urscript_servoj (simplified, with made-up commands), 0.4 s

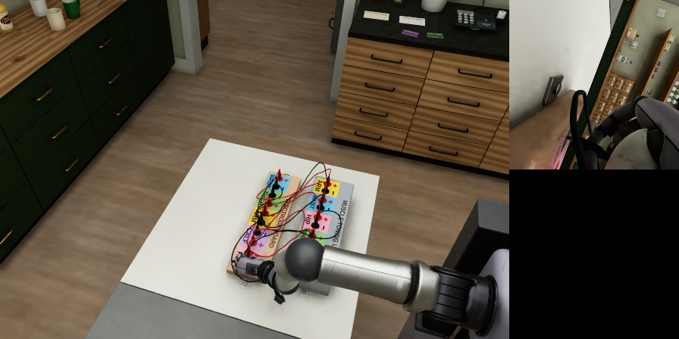R joints -36 99 105 94 18 59 -44, -105 -654 45, -76 -41 -51, 40 -91 13, 0, tips 12 29 90, 16 47 91, 6 37 53, -8 36 47. Torso joints 821. Base. Camera 630 -377 1185, -68 -23 -69, -32 95 1
servoj([-0.6365, 1.7321, 1.8393, 1.6366, 0.3087, 1.0325, -0.7710])
rq_move(254)
set_thumb([0.012, 0.029, 0.090])
set_index([0.016, 0.047, 0.091])
set_middle([0.006, 0.037, 0.053])
set_ring([-0.008, 0.036, 0.047])
set_torso([0.821])
set_base([0.000, 0.000, 0.0000])

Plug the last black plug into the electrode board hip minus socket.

servoj([-0.6255, 1.7003, 1.8469, 1.6200, 0.3067, 1.0558, -0.7739])
rq_move(255)
set_thumb([0.018, 0.052, 0.074])
set_index([0.022, 0.025, 0.071])
set_ring([-0.008, 0.037, 0.047])
set_base([0.000, 0.000, 0.0001])
